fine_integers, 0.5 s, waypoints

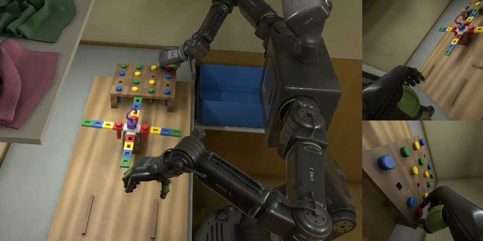R 418 -358 102, 1 -57 -82, 100 1 0, 12, tips 15 28 125, 15 67 125, 6 44 74, -10 40 66, -21 39 59. L 437 354 231, 0 2 -100, -90 44 1, 66, tips 15 -6 124, 21 -87 125, 4 -87 125, -13 -87 121, -27 -87 110. Base. Camera 388 1103 1161, -2 -74 -67, -100 -3 6
41769,-35768,10239,18665,18859,-5788,1247,1485,2775,12452,1530,6682,12511,648,4363,7444,-995,4017,6576,-2144,3928,5945,43685,35405,23079,-16629,26537,214,6584,1461,-648,12402,2140,-8725,12518,378,-8739,12495,-1289,-8672,12146,-2694,-8704,10981,0,0,0

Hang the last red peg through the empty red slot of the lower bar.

41833,-35876,12778,18672,18860,-5776,975,1481,2706,12456,1536,5924,12528,640,4380,7383,-1001,4015,6541,-2118,3929,5945,43689,35419,23077,-16629,26534,206,6599,1515,-603,12462,2142,-8707,12519,382,-8731,12497,-1286,-8689,12146,-2716,-8971,10884,2,-1,2
